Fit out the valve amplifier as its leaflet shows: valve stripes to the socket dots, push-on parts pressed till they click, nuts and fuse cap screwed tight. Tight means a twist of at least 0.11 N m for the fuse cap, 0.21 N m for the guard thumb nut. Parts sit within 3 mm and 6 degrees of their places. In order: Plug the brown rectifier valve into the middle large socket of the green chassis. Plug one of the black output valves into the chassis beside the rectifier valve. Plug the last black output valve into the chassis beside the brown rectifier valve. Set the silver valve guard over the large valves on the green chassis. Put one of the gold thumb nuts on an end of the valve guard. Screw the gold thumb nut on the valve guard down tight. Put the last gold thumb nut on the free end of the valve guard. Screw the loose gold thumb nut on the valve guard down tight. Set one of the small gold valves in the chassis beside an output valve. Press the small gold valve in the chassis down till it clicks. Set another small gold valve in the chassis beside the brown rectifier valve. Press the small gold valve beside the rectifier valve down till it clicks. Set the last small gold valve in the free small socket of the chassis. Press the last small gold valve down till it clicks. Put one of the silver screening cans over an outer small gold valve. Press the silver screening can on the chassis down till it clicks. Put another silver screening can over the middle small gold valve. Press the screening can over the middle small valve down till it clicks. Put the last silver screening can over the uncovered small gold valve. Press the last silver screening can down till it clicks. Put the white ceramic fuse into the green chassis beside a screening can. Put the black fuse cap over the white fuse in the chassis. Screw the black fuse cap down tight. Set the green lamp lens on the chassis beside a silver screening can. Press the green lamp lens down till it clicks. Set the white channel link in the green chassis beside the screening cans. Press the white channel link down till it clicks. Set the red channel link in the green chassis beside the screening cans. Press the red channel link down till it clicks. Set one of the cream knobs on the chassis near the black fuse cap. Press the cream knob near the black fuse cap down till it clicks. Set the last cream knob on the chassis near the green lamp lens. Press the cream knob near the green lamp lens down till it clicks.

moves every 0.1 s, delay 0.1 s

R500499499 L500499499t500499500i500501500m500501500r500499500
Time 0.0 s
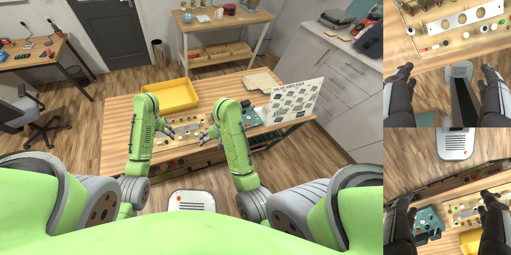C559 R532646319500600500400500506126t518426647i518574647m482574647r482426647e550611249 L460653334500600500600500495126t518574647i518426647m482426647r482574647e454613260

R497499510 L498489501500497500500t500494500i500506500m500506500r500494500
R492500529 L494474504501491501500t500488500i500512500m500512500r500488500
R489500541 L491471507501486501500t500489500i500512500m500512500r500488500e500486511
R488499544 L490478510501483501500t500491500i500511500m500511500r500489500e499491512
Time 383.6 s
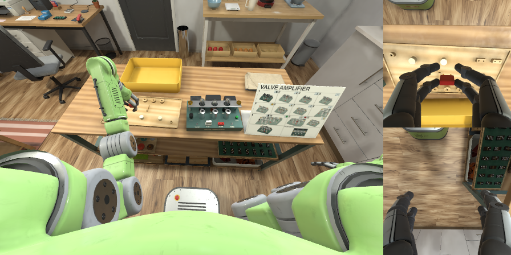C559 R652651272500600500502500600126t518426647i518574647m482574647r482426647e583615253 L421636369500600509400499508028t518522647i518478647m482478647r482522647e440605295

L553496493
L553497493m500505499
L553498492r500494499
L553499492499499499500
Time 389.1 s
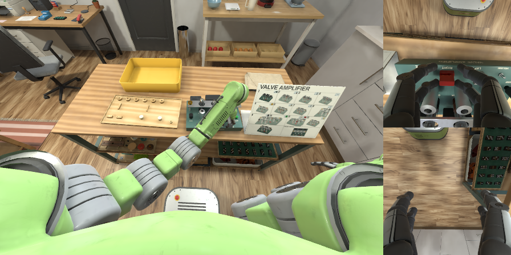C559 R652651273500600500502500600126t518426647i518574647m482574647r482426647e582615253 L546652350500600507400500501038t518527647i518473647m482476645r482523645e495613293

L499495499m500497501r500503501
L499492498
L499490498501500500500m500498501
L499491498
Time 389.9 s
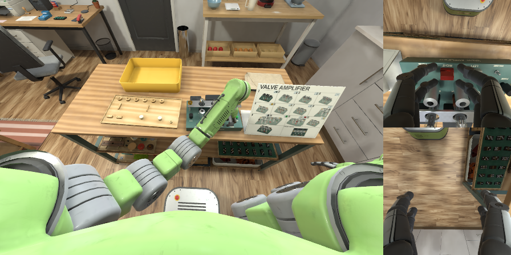C559 R652651273500600500502500600126t518426647i518574647m482574647r482426647e582615253 L546648350500600508400500501038t518527647i518473647m482473647r482526646e495612293

Lt500494500i500506500m500505500r500495500
Lt500488500i500512500m500511500r500490500
L499501499t500488500i500512500m500512500r500489500
L499504499t500494500i500507500m500511500r500489500
L499507499t500495500i500506500m500505500r500496500
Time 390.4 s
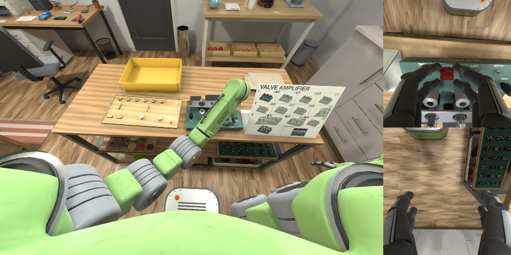C559 R652651273500600500502500600126t518426647i518574647m482574647r482426647e582615253 L546648350500600508400500501019t518517647i518482647m482481647r482519646e495612293

L499509499m500504500r500496500
L498514499t500494498i500508497m500507498r500494498
L498518499t500489495i500516493m500515494r500485494
L497518499t500501500i500499500m500502501r500497501
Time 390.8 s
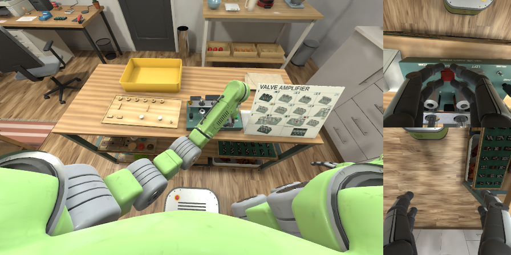C559 R652651273500600500502500600126t518426647i518574647m482574647r482426647e582616254 L547649351501600510400501502008t518512647i518488647m482486646r482515646e495613294

Li500495502
Lt500505502m500495505r500507505
L495514499m500494506r500508506
L495512499t500504500i500495500m500489506r500514506
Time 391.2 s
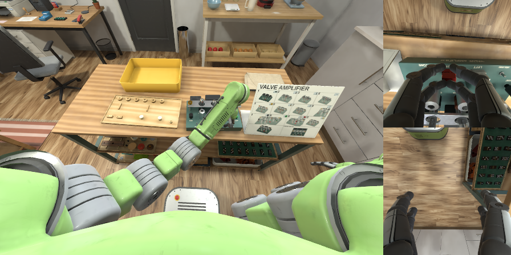C559 R652651273500600500502500600126t518426647i518574647m482574647r482426647e582616254 L547650351501599511400501502007t518512646i518489646m482492643r482506643e495614293

L495504499t500509500i500490500m500481506r500523506
L496494499t500512500i500488500m500474505r500530505
L497486499m500472504r500531504
L495480499m500482501
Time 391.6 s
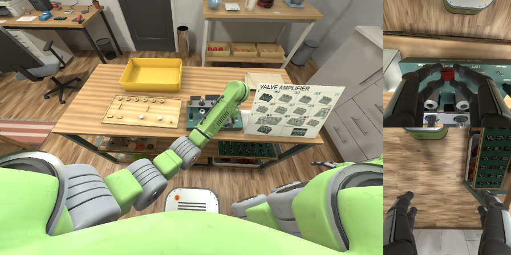C559 R652651273500600500502500600126t518426647i518574647m482574647r482426647e582615253 L547649350500600509400500502023t518520646i518481646m482481647r482520647e495612293

L481478501m500500499r500499499
L464480503500502500500m500508498r500490498
L452484505500503500500
L447490507499503501500m500506499r500493499
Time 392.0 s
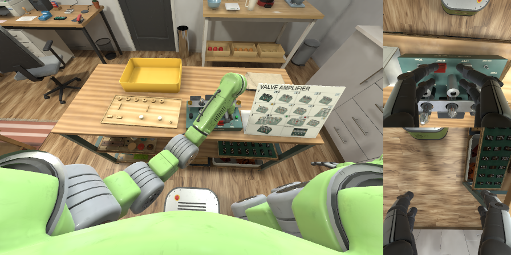C559 R651651273500600500502500600126t518426647i518574647m482574647r482426647e582615253 L538640351500600509400500503033t518525646i518475646m482469648r482532648e491610293

L445494508499503501500
L445495508500503501500
L444496507500503501500
L444497507500503501500
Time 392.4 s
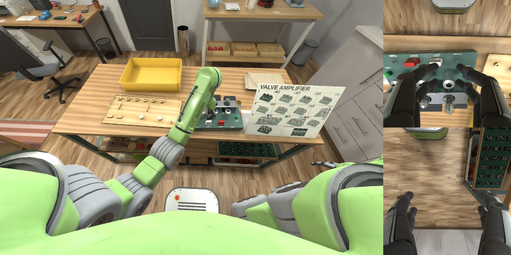C559 R652651273500600500502500600126t518426647i518574647m482574647r482426647e582615253 L516637355501600509400500507034t518525646i518475646m482475647r482525647e478608291

L444498507500503501500
L444498508499503501500
L445499508499503501500
L445500507500503501500
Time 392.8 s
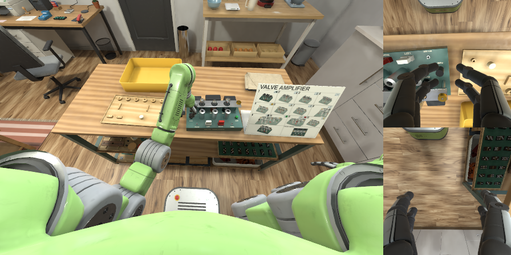C559 R652651273500600500502500600126t518426647i518574647m482574647r482426647e582615253 L493636359501600509401500512034t518525646i518475646m482475647r482525647e467608289

L445501507500504500500
L445501507500503500500
L445503507500503501500
L445505507500503501500
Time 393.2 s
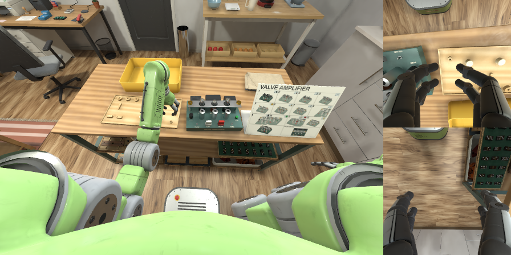C559 R652651273500600500502500600126t518426647i518574647m482574647r482426647e582615253 L469636362502600508401501517034t518525646i518475646m482475647r482525647e458607288

L446508507500503501500
L446510507501503501500
L447512507501503501500
L449516506500503500500
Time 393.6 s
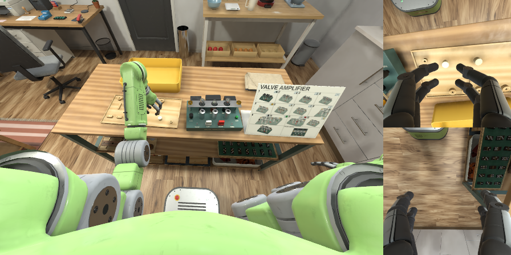C559 R652651273500600500502500600126t518426647i518574647m482574647r482426647e583615253 L446640366502600508402500522034t518525646i518475646m482475647r482525647e449608291

L452522506500503500500
L457526506501502501500
L468530504501501501500
L481531502
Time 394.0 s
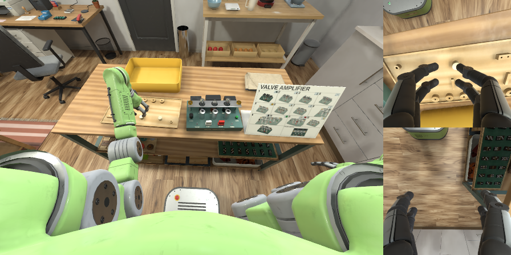C559 R652651272500600500502500600126t518426647i518574647m482574647r482426647e583615253 L425649370503600507403500526034t518525646i518475646m482475647r482525647e441612294

L492520500
L498507499
hold
L500499499501501500500
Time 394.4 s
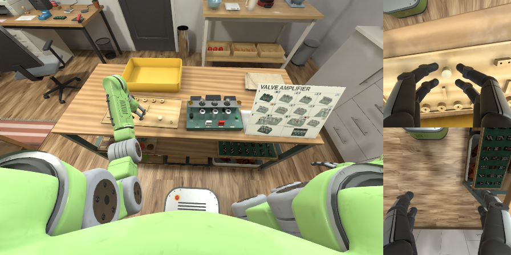C559 R652651272500600500502500600126t518426647i518574647m482574647r482426647e583615252 L420658370502600508404500526034t518525646i518475646m482475647r482525647e439616294

hold
L500499500500500500500
hold
L500501499
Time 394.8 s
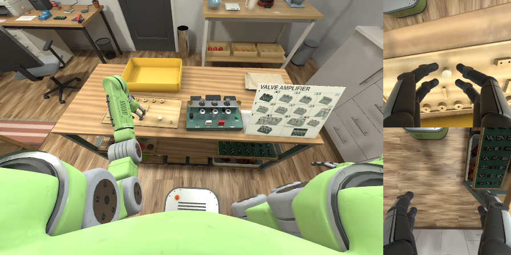C559 R652651273500600500502500600126t518426647i518574647m482574647r482426647e583615253 L420658370502600508404500527034t518525646i518475646m482475647r482525647e439616294

L500509499
L501517500
L500517500
L500513499
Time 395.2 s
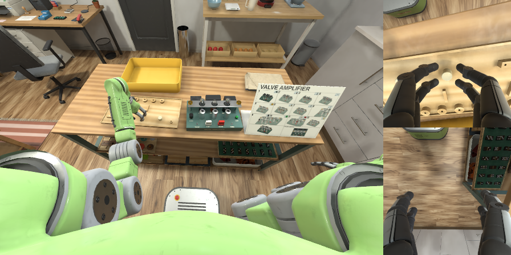C559 R652651273500600500502500600126t518426647i518574647m482574647r482426647e583615253 L420662371502600508404500527034t518525646i518475646m482475647r482525647e440617294

L500509499
L500507499
L499503499
hold
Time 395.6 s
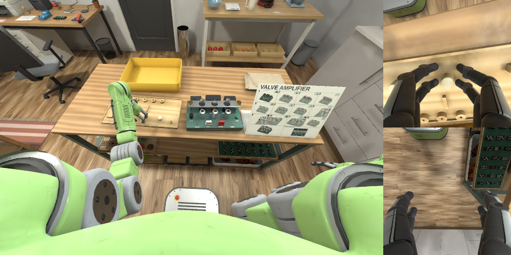C559 R652651272500600500502500600126t518426647i518574647m482574647r482426647e583615253 L421666371502600508404500527034t518525646i518475646m482475647r482525647e440619293

hold
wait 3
L501500498
hold
L500499499
